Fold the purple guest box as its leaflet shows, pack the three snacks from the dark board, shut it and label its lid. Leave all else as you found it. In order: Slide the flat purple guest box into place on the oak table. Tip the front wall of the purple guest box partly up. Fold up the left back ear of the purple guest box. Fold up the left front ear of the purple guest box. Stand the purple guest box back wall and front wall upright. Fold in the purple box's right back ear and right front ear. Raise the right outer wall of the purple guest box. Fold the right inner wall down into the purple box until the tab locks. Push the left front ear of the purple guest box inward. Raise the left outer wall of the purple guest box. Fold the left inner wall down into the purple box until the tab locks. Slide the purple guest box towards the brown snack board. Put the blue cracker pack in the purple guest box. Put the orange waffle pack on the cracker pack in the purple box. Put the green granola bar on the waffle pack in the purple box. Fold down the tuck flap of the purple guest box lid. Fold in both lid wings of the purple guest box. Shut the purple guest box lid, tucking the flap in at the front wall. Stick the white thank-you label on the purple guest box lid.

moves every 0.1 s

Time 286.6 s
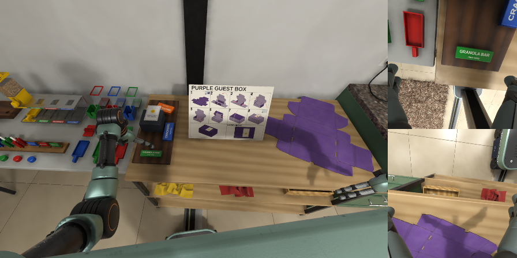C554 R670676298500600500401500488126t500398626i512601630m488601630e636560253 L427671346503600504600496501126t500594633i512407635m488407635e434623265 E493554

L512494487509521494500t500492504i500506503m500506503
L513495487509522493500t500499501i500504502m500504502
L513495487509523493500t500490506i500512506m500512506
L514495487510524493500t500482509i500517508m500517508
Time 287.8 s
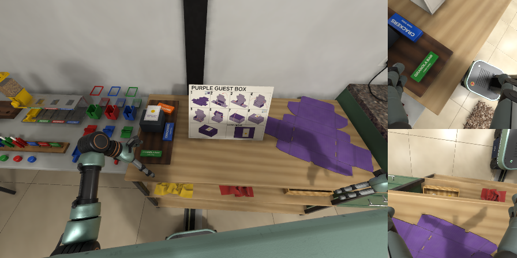C554 R670676298500600500401500488126t500398626i512601630m488601630e636561254 L447664331550585519545494411126t500589636i512412638m488412638e426629242 E493554

L511496489508520493500
L511496489508519494500
L511495490508519494500
L508496493505513496500
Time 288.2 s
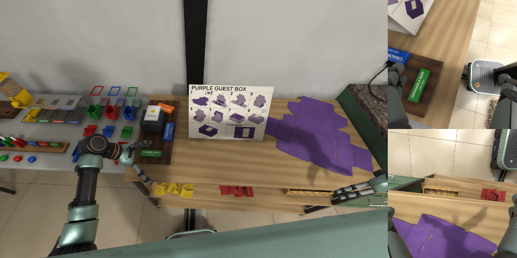C554 R670676298500600500401500488126t500398626i512601630m488601630e636561254 L453662326562578512516503401126t500589636i512412638m488412638e425629241 E493554

L502498497502505498500
hold
hold
hold
hold
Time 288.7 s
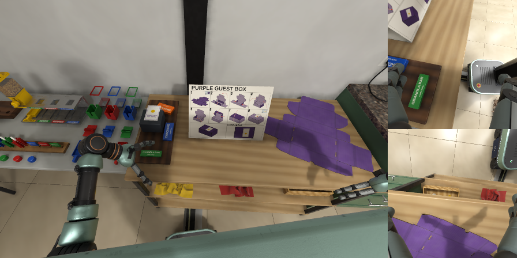C554 R670676298500600500401500488126t500398626i512601630m488601630e636561254 L453662326564576511512504401126t500589636i512412638m488412638e424629241 E493554

hold
L499499498
hold
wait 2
B500499500
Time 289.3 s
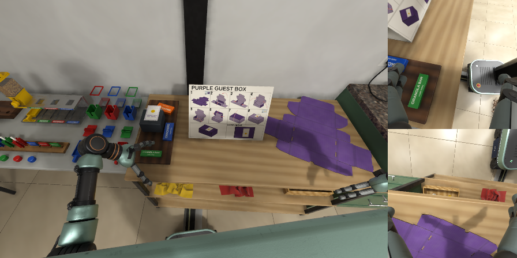C554 R670676298500600500401500488126t500398626i512601630m488601630e636561254 L453662326564576511512504401126t500589636i512412638m488412638e424629241 E493554

B499494499
B497487498
B496479496
B495471495
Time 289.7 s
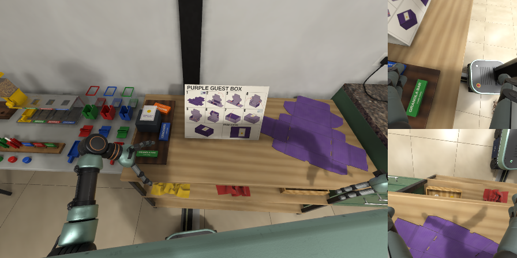C554 R670675298500600499401500488126t500398626i512601630m488601630e635561253 L454662325564576511512504401126t500589636i512412638m488412638e424629240 E493554

B493463494
B491454494
B491448493
B490445491
